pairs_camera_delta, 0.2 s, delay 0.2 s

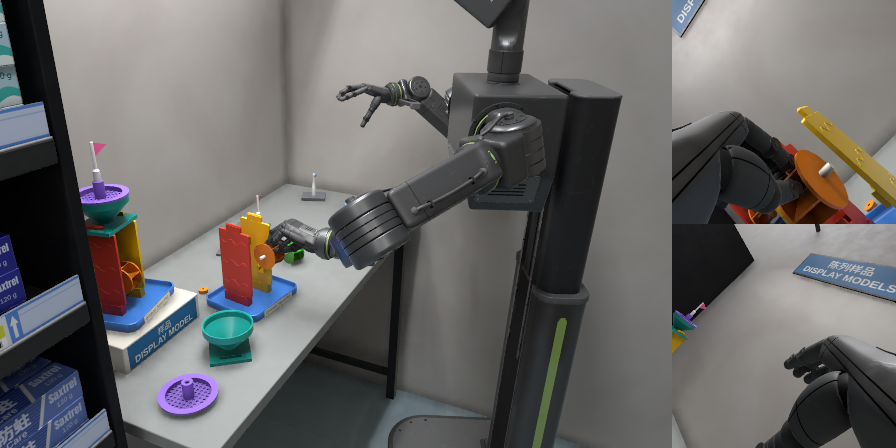R 47 -307 1489, -71 70 -1, -59 -61 -53, 81, tips 13 -10 103, 18 89 104, 3 90 105, -11 90 102, -24 88 86. L -132 51 1177, -74 50 46, 56 83 1, 0, tips 13 -33 104, 21 -43 105, 5 -44 106, -9 -35 48, -18 -34 44. Base. Camera 675, 1 -92 -40

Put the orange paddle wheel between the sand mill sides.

R: position x=+0 y=+0 z=+0 ring ring_x=+0 ring_y=+0 ring_z=+0 | L: position x=-5 y=+39 z=+22 rotation rx=+1.9 ry=-1.1 rz=+3.2 thumb thumb_x=+1 thumb_y=-8 thumb_z=-3 index index_x=-1 index_y=+4 index_z=-2 middle middle_x=-1 middle_y=+4 middle_z=-2 ring ring_x=+0 ring_y=+0 ring_z=+0 little little_x=+0 little_y=+0 little_z=+0 | base forward=+0 left=+0 turn_left=+0.0
